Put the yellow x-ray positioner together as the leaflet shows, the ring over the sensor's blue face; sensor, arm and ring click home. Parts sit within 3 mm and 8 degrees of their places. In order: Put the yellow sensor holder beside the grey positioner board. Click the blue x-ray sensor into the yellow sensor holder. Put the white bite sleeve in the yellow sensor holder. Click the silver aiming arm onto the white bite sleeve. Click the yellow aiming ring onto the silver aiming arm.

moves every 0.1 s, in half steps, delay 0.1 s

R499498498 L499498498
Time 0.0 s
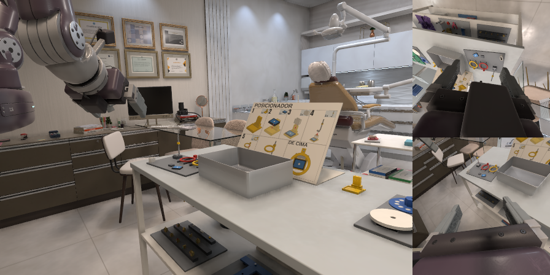C511 R452510392507550586599503490094e433414339 L405512507543590494459526587094e372407467

B501500498
B503501492
R501500497 B505501483
B508501475
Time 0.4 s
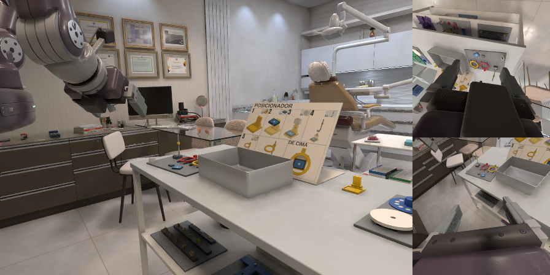C511 R453509391508550586599503489094e433414338 L407512507543590493461526588094e373407468

B511502467
B514503459
B516503451
B518503445
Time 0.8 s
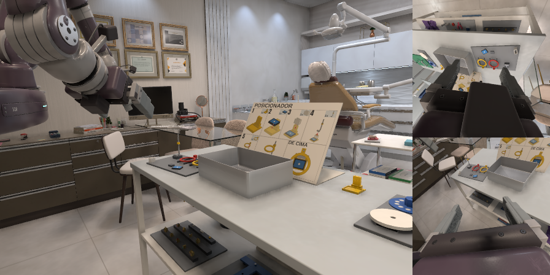C511 R459509385518550585597503478094e433414335 L426512505542590488470526592094e386407469

B521503439
B523504433
B524504428
B525504423
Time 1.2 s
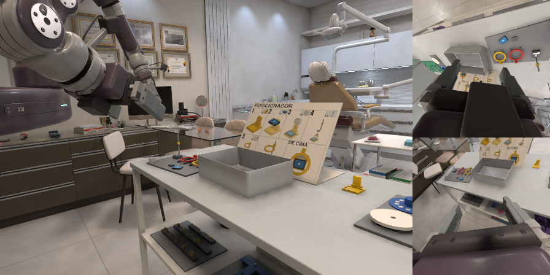C511 R469510370536550579590503457094e433414326 L464512494538590479491526596094e419407468

B526504422
B527504419
B527504418
B528504416
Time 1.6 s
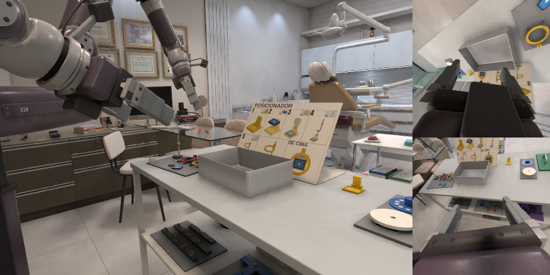C511 R476510351553550568577503437094e430414317 L501513473532590470514526595094e451407458

B528504417
B527504419
B526504421
B525504425
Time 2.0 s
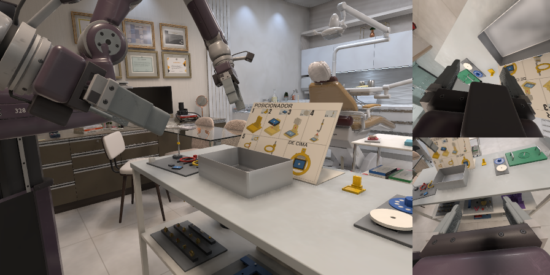C511 R479510331568550553560503420094e426414309 L532513443524590464537526589094e480407441

B524503428
B523503432
B521503437
B519503444
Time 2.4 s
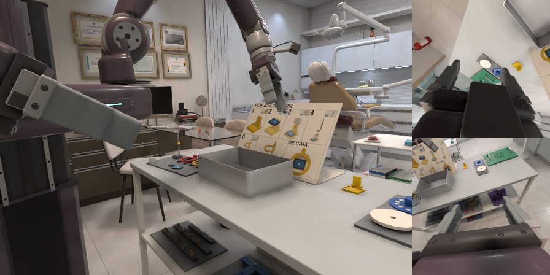C511 R477510314578550538542503409094e420414303 L552513412516590460555526579094e501407421

B516503450
B514503458
B511502465
B509502473
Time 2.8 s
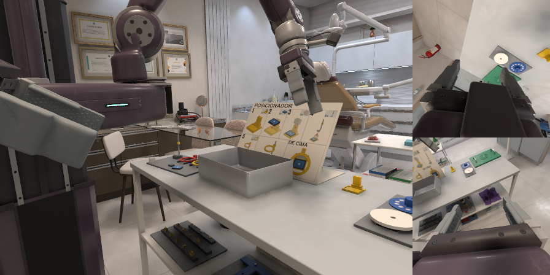C511 R474510303582550527529503404094e416414301 L561513391510590458565526572094e512407407

B506501482
B503501491
hold
hold
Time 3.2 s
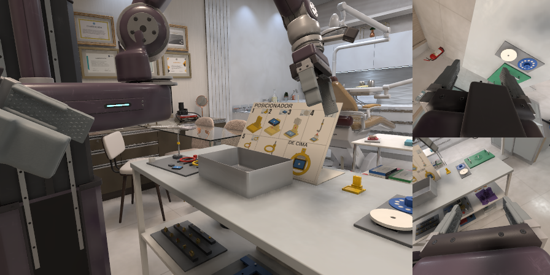C511 R473510300583550524526503403094e415414300 L563513385509590457567526569094e514407403

hold
hold
hold
L508508509504508495500
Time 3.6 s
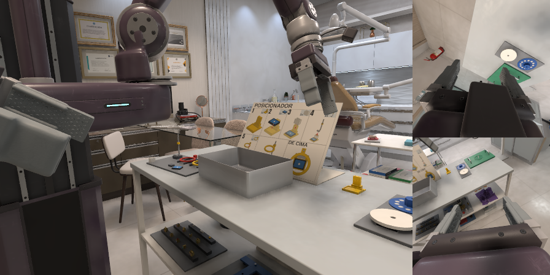C511 R473510301583550524526503404094e415414300 L563512386509590457567526569094e514407403

L521518523510518489492
L533530536515530482500
L545542548522542478495
L555550556527548475500
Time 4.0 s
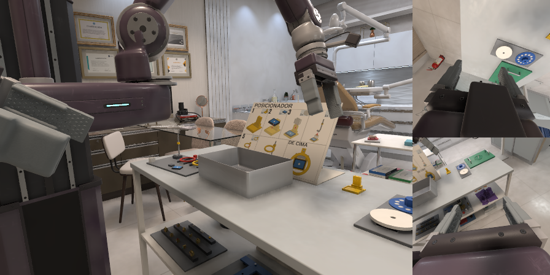C511 R473510301583550524526503404094e415414300 L570519393511593465583511555081e520412405

L559552560529552475494
L559552560530554477500
L559550560529554478494
L559550560530554480500
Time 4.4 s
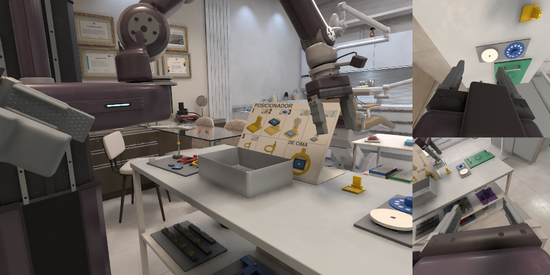C511 R473510301583550524526503404094e415414300 L583531406516597480598488517069e529423408

L560552562534556482494
L560552562535554484500
L560550562534554487494
L560550562536556490500
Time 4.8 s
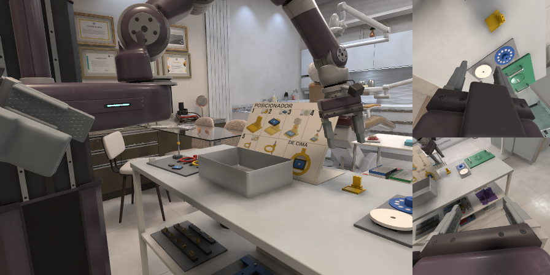C511 R473510301583550524526503404094e415414300 L595542418520598494595479478057e535433410

L560550562537556492494
L559550563536554494500
L558548561536552494496
L551544553533546497500
